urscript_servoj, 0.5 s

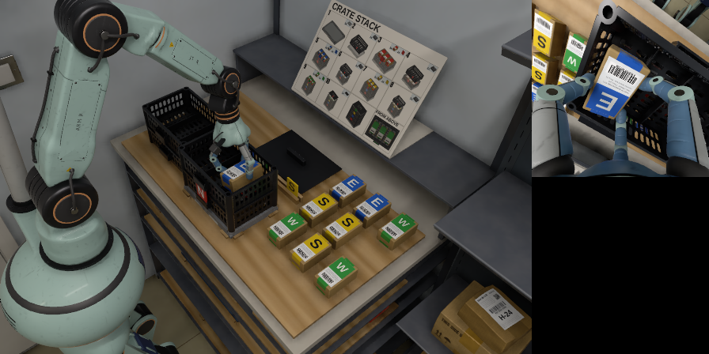R joints 1 14 119 -17 43 -78, 408 -55 182, 0 -20 -98, -1 98 -20, 65, tips 0 -47 147, 31 19 146, -32 20 146. Torso joints 312. Base. Camera -105 -831 1091, 43 55 -71, 79 -62 0
servoj([0.0091, 0.2503, 2.0773, -0.3047, 0.7444, -1.3632])
rq_move(139)
set_thumb([0.000, -0.047, 0.147])
set_index([0.031, 0.019, 0.146])
set_middle([-0.032, 0.020, 0.146])
set_torso([0.312])
set_base([0.000, 0.000, 0.0000])

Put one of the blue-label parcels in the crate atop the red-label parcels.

servoj([-0.0014, 0.3027, 2.0869, -0.3576, 0.7051, -1.2783])
rq_move(166)
set_thumb([0.000, -0.028, 0.144])
set_index([0.030, 0.008, 0.144])
set_middle([-0.028, 0.007, 0.143])
set_base([0.000, 0.000, -0.0001])
